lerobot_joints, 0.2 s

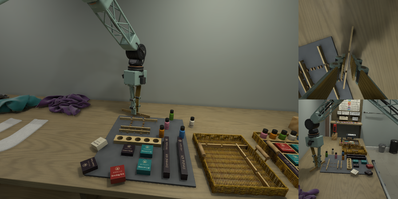R joints 27 52 81 -3 53 -90, 804 -411 31, -11 1 -99, 90 -43 -11, 16. Torso joints 59. Base. Camera 7 -571 442, 92 9 -39, 10 -99 2
{"j1.pos": 27.0, "j2.pos": 51.7, "j3.pos": 81.4, "j4.pos": -3.0, "j5.pos": 53.1, "j6.pos": -89.8, "grip.pos": 9, "t1.pos": 59.4, "forward.pos": 0.0, "left.pos": 0.0, "turn_left.pos": 0.0}

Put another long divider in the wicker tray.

{"j1.pos": 27.0, "j2.pos": 51.7, "j3.pos": 81.3, "j4.pos": -3.0, "j5.pos": 53.1, "j6.pos": -89.8, "grip.pos": 0, "t1.pos": 59.4, "forward.pos": 0.0, "left.pos": 0.0, "turn_left.pos": 0.0}
